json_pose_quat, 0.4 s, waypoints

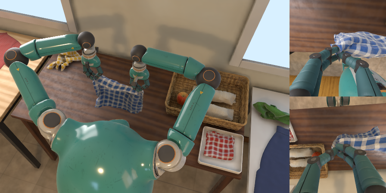R 389 -16 1079, 0 -1 -100, 0 100 -1, 0, tips 0 -7 145, 12 3 145, -12 5 147. L 385 218 1094, -1 0 -100, -2 -100 0, 0, tips 0 9 146, 12 -4 147, -12 -5 147. Base. Camera -326 -230 2050, 56 15 -81, 27 -96 2
{"right": {"position": [0.389, -0.016, 1.079], "rotation": [0.000, -0.001, -1.000, 0.003], "gripper": 0.000, "thumb": [0.000, -0.007, 0.145], "index": [0.012, 0.003, 0.145], "middle": [-0.012, 0.005, 0.147]}, "left": {"position": [0.385, 0.218, 1.094], "rotation": [0.001, -1.000, 0.012, 0.003], "gripper": 0.000, "thumb": [0.000, 0.009, 0.146], "index": [0.012, -0.004, 0.147], "middle": [-0.012, -0.005, 0.147]}, "base": [0.000, 0.000, 0.000]}

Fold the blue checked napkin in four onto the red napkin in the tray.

{"right": {"position": [0.388, -0.017, 1.079], "thumb": [0.000, -0.002, 0.143], "index": [0.012, 0.001, 0.144], "middle": [-0.012, -0.001, 0.145]}, "left": {"thumb": [0.000, 0.001, 0.142], "index": [0.012, 0.000, 0.144], "middle": [-0.012, 0.000, 0.145]}, "base": [0.005, 0.033, 0.000]}
